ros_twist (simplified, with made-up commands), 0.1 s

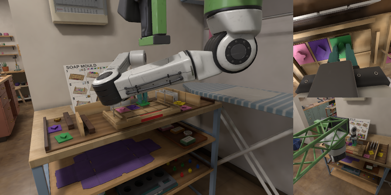R 782 83 909, 7 -7 -100, 10 -99 8, 21. Base. Camera -27 427 1162, 88 -40 -26, -43 -90 -5

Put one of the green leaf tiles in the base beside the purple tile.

twist: {linear: {x: 0.006, y: -0.007, z: -0.021}, angular: {x: 0.00, y: 0.00, z: 0.00}}
gripper: {position: 0.000}
cmd_vel: {linear: {x: 0.000, y: 0.000}, angular: {z: 0.00}}
